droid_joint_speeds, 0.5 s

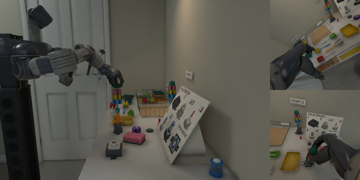R joints 35 97 -78 113 60 -84 110, 495 -51 1044, 17 38 -91, 92 -39 1, 29, tips 16 23 124, 24 66 125, 6 67 125, -10 42 56, -22 42 51. L joints -82 -66 147 120 87 -113 7, 292 407 1070, 0 0 -100, -100 0 0, 96, tips 15 12 123, 21 -106 124, 4 -106 125, -13 -107 122, -28 -104 102. Torso joints 534. Base. Camera 572 -1153 1204, 3 98 -17, 100 -3 -2

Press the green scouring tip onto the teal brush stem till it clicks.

[0.00, -0.03, -0.03, 0.01, -0.04, 0.01, 0.01, 0.87, 0.000, 0.020, -0.008, 0.000, -0.010, -0.002, -0.002, -0.009, -0.004, 0.000, 0.000, 0.000, 0.000, 0.000, 0.000, 0.00, 0.00, 0.00, 0.00, 0.00, 0.00, 0.00, 0.00, 0.000, 0.000, 0.000, 0.000, 0.000, 0.000, 0.000, 0.000, 0.000, 0.000, 0.000, 0.000, 0.000, 0.000, 0.000, 0.000, 0.000, 0.000, 0.000]
